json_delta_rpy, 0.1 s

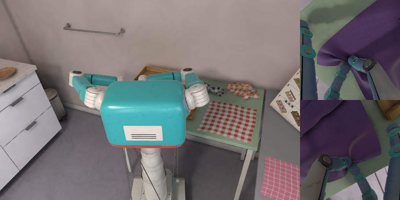R 324 46 48, 0 -1 -100, -97 22 0, 0, tips 0 -7 119, 75 0 122, 0 4 118, -76 0 122. L 371 211 13, 0 -1 -100, 99 -12 0, 0, tips 0 6 124, 82 0 119, 0 -6 123, -85 0 117. Base. Camera -897 -175 1095, 77 12 -62, 9 -99 -9

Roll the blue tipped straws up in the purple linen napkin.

{"left": {"position": {"x": -0.3, "y": 0.4, "z": 0.2}, "ring": {"ring_x": 1.7, "ring_y": 0.0, "ring_z": 0.9}}}
